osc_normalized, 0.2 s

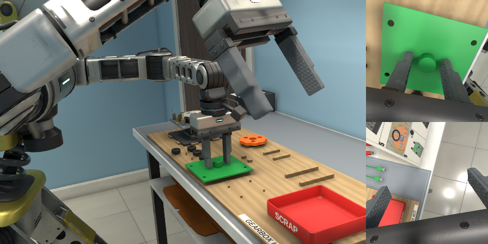R 470 -514 289, 37 -41 -83, -74 -67 0, 110. L 456 -66 38, 0 0 -100, -96 -29 0, 40. Base. Camera 328 -906 378, 6 96 -27, 99 -8 -8

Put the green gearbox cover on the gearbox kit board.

[0.000, 0.000, 0.000, 0.000, 0.000, 0.000, -1.00, 0.000, 0.000, 0.000, 0.000, 0.000, 0.000, -0.46, 0.000, 0.000, 0.000]
